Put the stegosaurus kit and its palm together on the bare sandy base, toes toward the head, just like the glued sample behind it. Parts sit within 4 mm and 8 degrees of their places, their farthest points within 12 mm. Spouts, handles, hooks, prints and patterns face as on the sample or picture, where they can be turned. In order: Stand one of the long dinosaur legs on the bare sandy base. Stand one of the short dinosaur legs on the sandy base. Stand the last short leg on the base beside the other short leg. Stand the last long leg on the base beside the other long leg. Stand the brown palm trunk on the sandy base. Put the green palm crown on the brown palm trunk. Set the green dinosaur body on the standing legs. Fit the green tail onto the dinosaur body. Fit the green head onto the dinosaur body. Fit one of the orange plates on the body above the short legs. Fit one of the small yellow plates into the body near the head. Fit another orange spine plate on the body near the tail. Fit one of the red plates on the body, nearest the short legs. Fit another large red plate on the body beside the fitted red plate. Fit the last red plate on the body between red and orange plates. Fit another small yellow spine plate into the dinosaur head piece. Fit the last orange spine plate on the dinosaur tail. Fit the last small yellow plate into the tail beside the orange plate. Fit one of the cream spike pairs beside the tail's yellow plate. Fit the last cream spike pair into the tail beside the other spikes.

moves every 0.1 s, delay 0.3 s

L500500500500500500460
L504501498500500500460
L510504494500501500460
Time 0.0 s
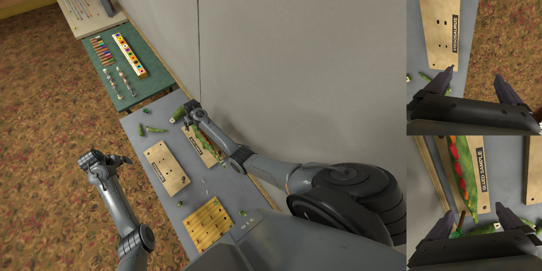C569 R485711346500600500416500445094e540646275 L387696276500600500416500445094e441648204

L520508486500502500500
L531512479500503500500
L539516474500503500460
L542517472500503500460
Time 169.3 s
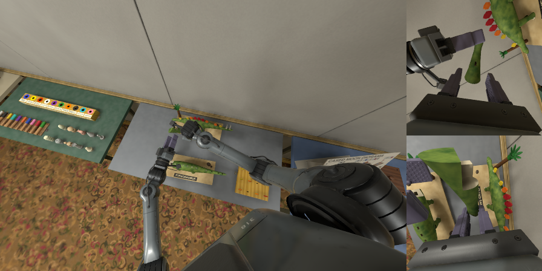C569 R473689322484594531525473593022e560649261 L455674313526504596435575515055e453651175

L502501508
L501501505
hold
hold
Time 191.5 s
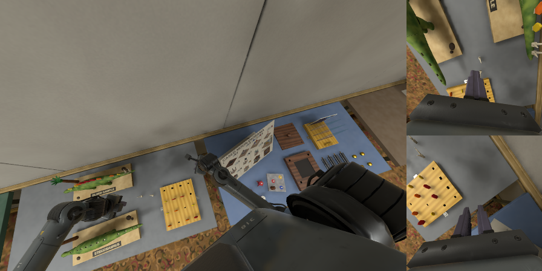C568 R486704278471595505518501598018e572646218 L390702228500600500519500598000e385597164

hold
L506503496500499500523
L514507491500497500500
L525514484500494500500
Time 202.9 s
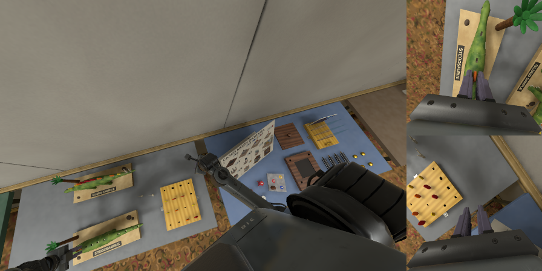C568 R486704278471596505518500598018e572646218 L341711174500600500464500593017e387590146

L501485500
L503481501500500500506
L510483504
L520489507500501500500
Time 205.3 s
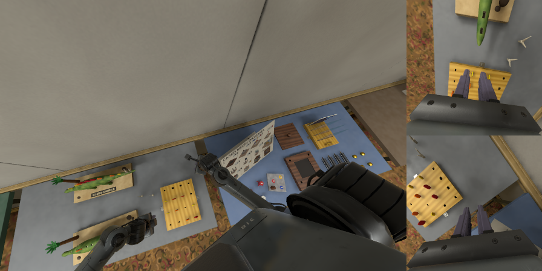C568 R486704278471596505518500598018e572646218 L430719207500600500470500595023e393609153

L504528502
L500524501
L500517499
L500510500
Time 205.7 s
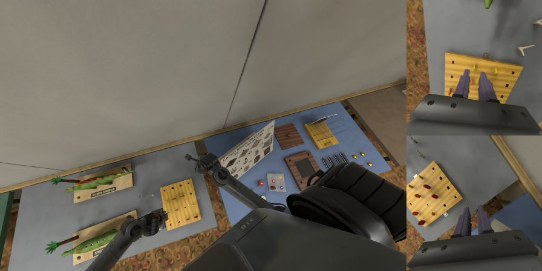C568 R486704278471596505518500598018e572646218 L440731210500600500471500596023e398618160

L500505500
L500502500
hold
hold
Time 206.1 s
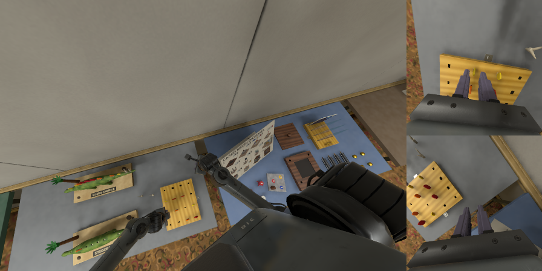C568 R486704278471596505518500598018e572646218 L440738210500600500471500596023e401622162

L500502500
L500505500
L501508500
L501511500
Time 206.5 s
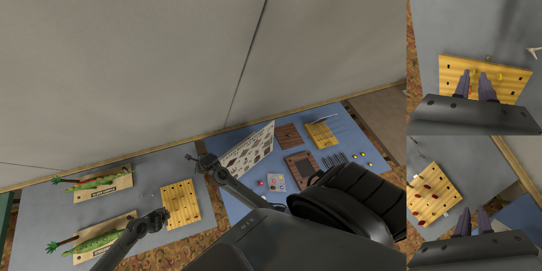C568 R486704278471596505518500598018e572646218 L440739210500600500471500596023e401622162

L500511500
L500509500
L500506500
L501504500
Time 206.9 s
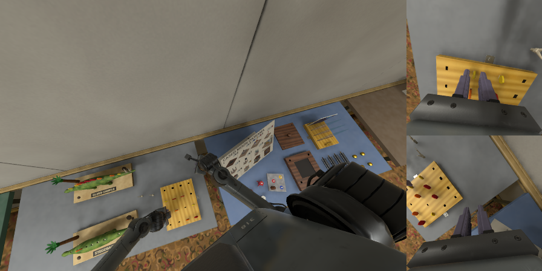C568 R486704278471596505518500598018e572646218 L440743210500600500471500596023e402624163

hold
hold
L499500500500499500477
hold
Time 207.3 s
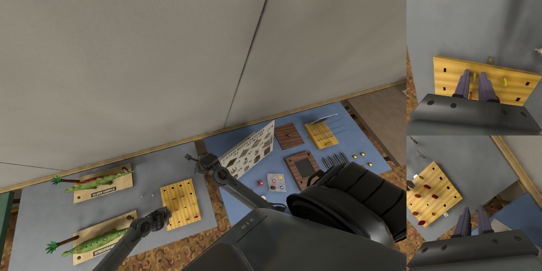C568 R486704278471596505518500598018e572646218 L440746210500600500471500596023e403625164

hold
hold
hold
hold
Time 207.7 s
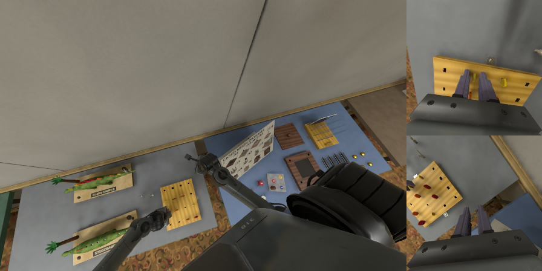C568 R486704278471596505518500598018e572646218 L440746210500600500470500595023e403625163

hold
hold
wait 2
L500497500
L500494500
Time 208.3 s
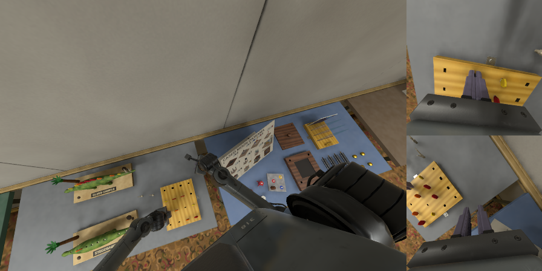C568 R486704278471596505518500598018e572646218 L440746210500600500470500595003e403625163

L500488500
L501481500
L500471500
L499463500
L495459499
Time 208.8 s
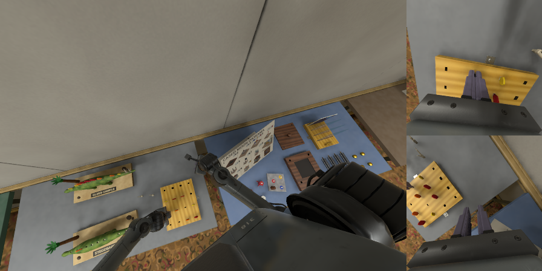C568 R486704278471596505518500598018e572646218 L440743210500600500470500595003e402624162

L491459497
L483465493
L474472490
L463479487
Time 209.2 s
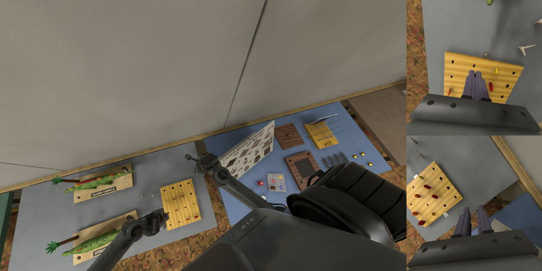C568 R486704278471596505518500598018e572646218 L439727210500600500470500595003e397617158

L455485485
L450489482500499499500
L449490482
L449490482500499500500
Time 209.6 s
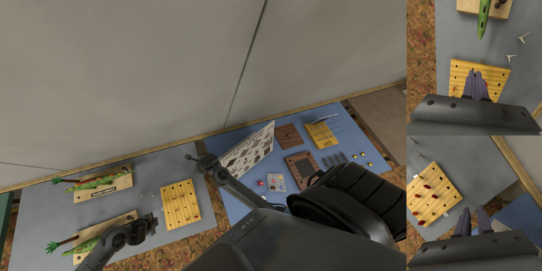C568 R486704278471596505518500598018e572646218 L428714206500600500470500595003e392605151

L449490482500499501500
L448490482
L448490482500499500500
L449490482
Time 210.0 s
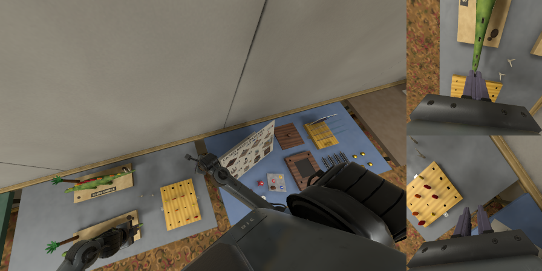C568 R486704278471596505518501598018e572646218 L406709198500600500469500595003e389592142

L449491481
L449491482500499501500
L449490482
L450490482500499500500
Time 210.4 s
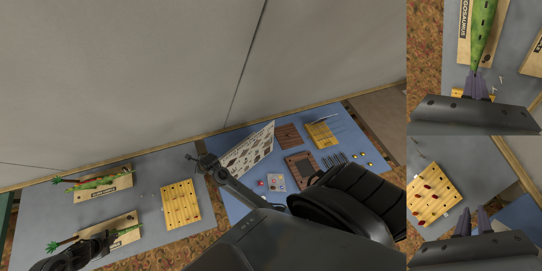C568 R486704278471596505518500598018e572646218 L383705189500600500467500595003e389582137

L449490482
L450491482
L453493483499499500500
L460499486
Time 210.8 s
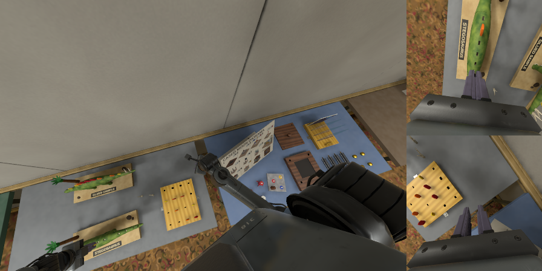C568 R486704278471596505518500598018e572646218 L361701181500600500466500594003e389579136

L468506489e495512517
L478515493500500501500
L487521496
L495525497
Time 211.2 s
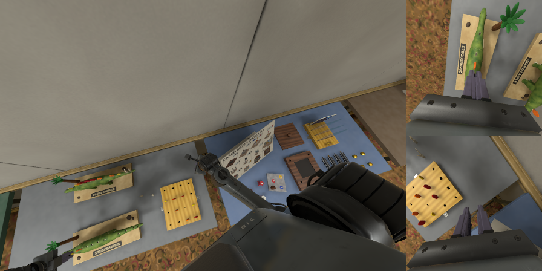C568 R486704278471596505518500598018e572646218 L340698173501600500465500594003e387582140

L499523499
L500516501
L500510500
hold
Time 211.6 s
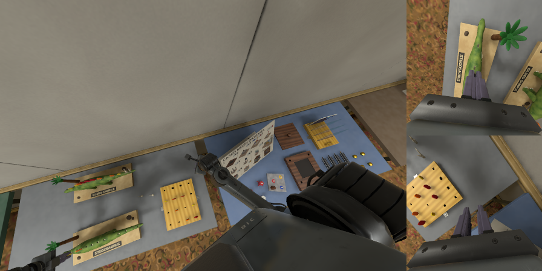C568 R486704278471596505518500598018e572646218 L334706171500600500465500594003e386589147

L500502500
hold
hold
hold
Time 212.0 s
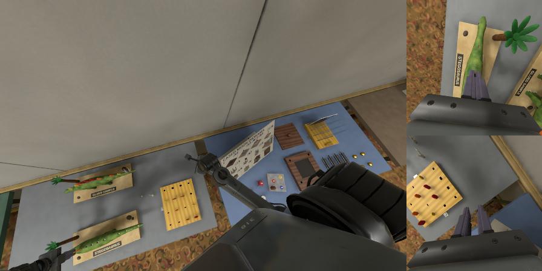C568 R486704278471596505518500598018e572646218 L333711171500600500465500594003e386593150

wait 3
L500501500
L499502500500499500500
L500504500
L500504500
L500504500
